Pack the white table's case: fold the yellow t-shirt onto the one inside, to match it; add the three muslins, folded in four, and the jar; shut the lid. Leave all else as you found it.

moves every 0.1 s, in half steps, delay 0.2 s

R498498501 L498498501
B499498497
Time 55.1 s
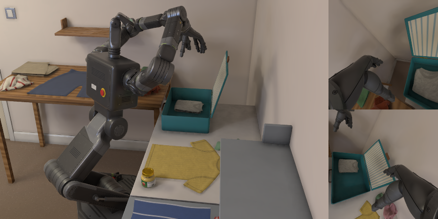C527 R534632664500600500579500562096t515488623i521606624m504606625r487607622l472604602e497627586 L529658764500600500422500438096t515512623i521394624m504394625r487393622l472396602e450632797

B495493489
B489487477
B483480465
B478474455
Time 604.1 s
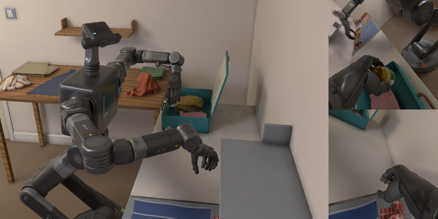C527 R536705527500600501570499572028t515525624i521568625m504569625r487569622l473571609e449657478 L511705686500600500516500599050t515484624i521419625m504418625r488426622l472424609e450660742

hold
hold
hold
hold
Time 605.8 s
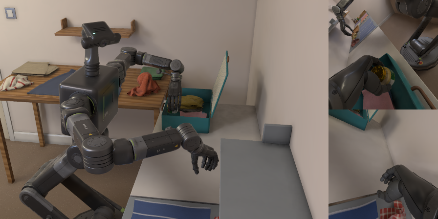C527 R536705527500600501570499572028t515525624i521568625m504569625r487569622l473571609e449657478 L512718689500600500516500599050t516484624i521419625m504418625r487427622l472424609e450660742

L499536498r500501500
L500530500
L500524500
L499518498
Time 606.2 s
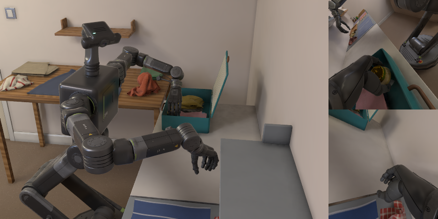C527 R536705527500600501570499572028t515525624i521568625m504569625r487569622l473571609e449657478 L512727689500600500516500599050t516484624i521419625m504418625r487426622l472424609e452660742

L497514499
L497510499
L499508498
L499504498
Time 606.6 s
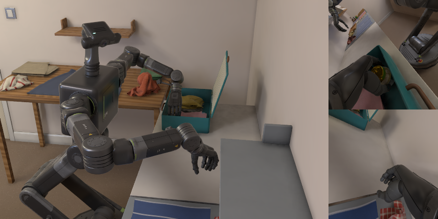C527 R536705527500600501570499572028t515525624i521568625m504569625r487569622l473571609e449657478 L512732689500600500516500599050t516484624i521419625m504418625r487426622l472424609e453660741

L499502498
hold
hold
hold
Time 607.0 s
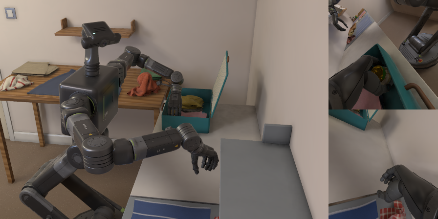C527 R536705527500600501570499572028t515525624i521568625m504569625r487569622l473571609e449657478 L512734689500600500516500599050t516484624i521419625m504418625r487426622l472424609e454660741

L497498499t500482497i500511499m500507499r500501500
Lt499500500i500501500m500501500r500501500
Lt500501500i500499500m500499500r500499500l500499500
L500500500t500501500i500498500m500498500r500498500l500498500
Lt501501500i500498500m500498500r500497500l500497500
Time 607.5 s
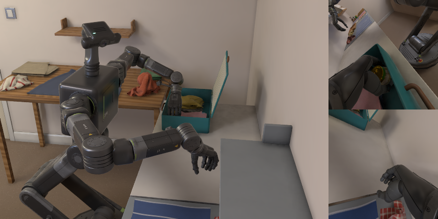C527 R536705527500600501570499572028t515525624i521568625m504569625r487569622l473571609e449657478 L512734689500600500516500599053t515487624i521418626m504418625r487426622l472424609e454660741

Lt500502500i500497500m500497500r500496500l500496500
Lt500510500i500492500m500492500r500487500l500488500
Lt500511500i500490500m500490500r500485500l501489499
Lt500508500i500494500m500494500l501493499
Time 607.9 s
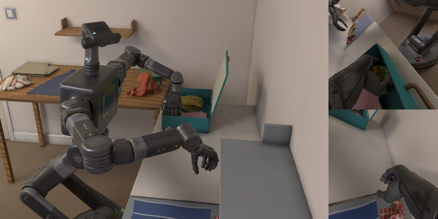C527 R536705527500600501570499572028t515525624i521568625m504569625r487569622l473571609e449657478 L512734689500600500516500599059t515489624i522415626m504414625r487422622l472419610e454660741

Li499500500m500499500l500496499
Lm500502500
Li500501500
Lt500499500
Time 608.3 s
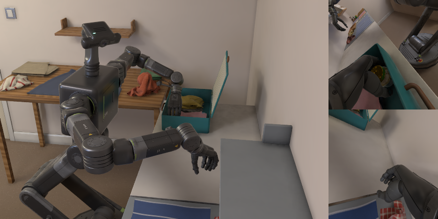C527 R536705527500600501570499572028t515525624i521568625m504569625r487569622l473571609e449657478 L512734689500600500516500599075t515499624i521408626m504408625r487408622l473409608e454660741

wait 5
L497482499
L497466499
L499452498
L500448500
L500440500
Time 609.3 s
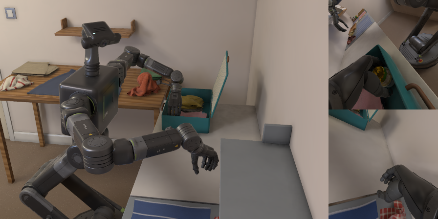C527 R536705527500600501570499572028t515525624i521568625m504569625r487569622l473571609e449657478 L512731689500600500516500599074t515498624i521409626m504409625r487408622l473408608e453660741

L497434499
L497428499e491504504
L499420498e494506502
L500412500e501504502
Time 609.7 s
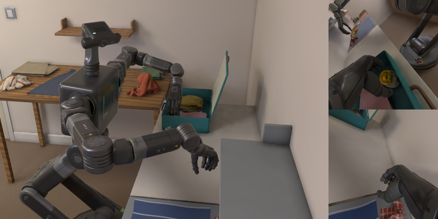C527 R536705527500600501570499572028t515525624i521568625m504569625r487569622l473571609e449657478 L512720689500600500516500599074t515498624i521409626m504409625r487408622l473408608e450660742

L499414498e504500499
L499440498e504498500
L499474498e504500499
hold
